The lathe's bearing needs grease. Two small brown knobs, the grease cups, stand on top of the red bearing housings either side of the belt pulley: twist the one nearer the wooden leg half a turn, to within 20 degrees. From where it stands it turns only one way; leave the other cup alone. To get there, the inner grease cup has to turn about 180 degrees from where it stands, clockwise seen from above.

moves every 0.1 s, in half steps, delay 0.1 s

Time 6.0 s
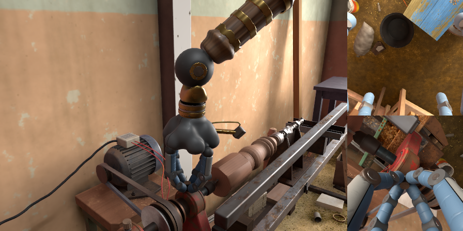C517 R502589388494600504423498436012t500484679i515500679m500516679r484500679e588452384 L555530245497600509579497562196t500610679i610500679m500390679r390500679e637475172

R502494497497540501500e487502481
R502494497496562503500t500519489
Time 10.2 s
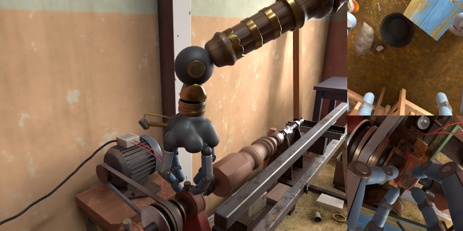C517 R502588387494600504581502558040t500471678i530500679m500530679r471500679e597464379 L555530245497600509579497562196t500610679i610500679m500390679r390500679e637475172

hold
R504476497t500495500i504500500m500505500r495500500
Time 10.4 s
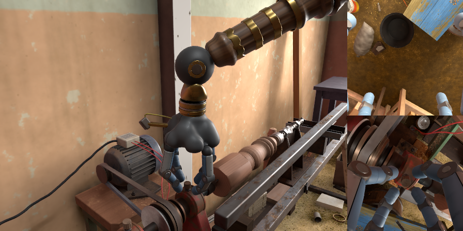C517 R503588387494600504581502558040t500471678i530500679m500530679r471500679e597464379 L555530245497600509579497562196t500610679i610500679m500390679r390500679e637475172

R506456497502500501500t500490500i510500500m500510500r489500500
R513446493505502507500i509500500
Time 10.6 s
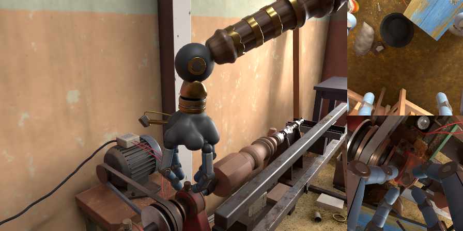C517 R502585387494600504581502558044t500468678i532500679m500531679r469500679e598464381 L555531245497599509579497562196t500610679i610500679m500390679r390500679e637475172

R518446489508500514500e559512550
R521444487512500516500e564516541
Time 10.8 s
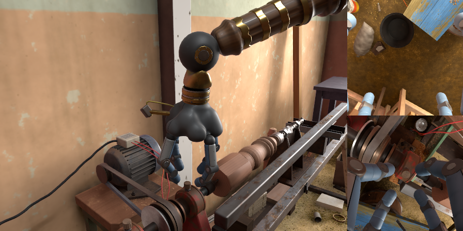C517 R504580387491599507582504558057t500461678i538500679m500538679r462500679e604465386 L555530245497599509579497562196t500610679i610500679m500390679r390500679e637475172

R526442482513500517500e575534517
R533436475514500520500e593556493
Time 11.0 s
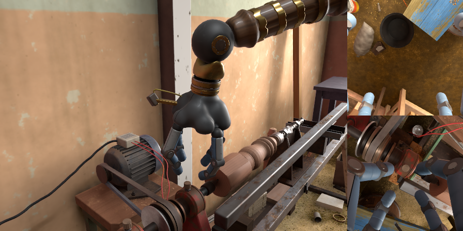C517 R506573386484598512581506558059t500461678i539500679m500539679r460500679e612467391 L555530245497599509579497562196t500610679i610500679m500390679r390500679e637476172

R540434470517500523500e603570468
R544442467518500524500e604572451
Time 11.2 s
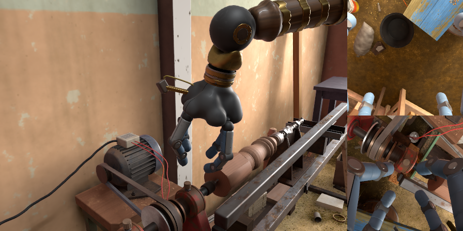C517 R510565382474595518580510559059t500461678i539500679m500540679r460500679e629477389 L555530245497600509579497562196t500610679i610500679m500390679r390500679e637475172

R546454466518500524500
R538470473514502520500
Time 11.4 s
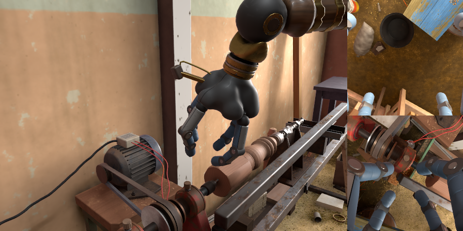C517 R513560380468592523579513559059t500461678i540500679m500540679r460500679e635481386 L555530245497599509579497562196t500610679i610500679m500390679r390500679e637475172

R520486486508502509500
hold
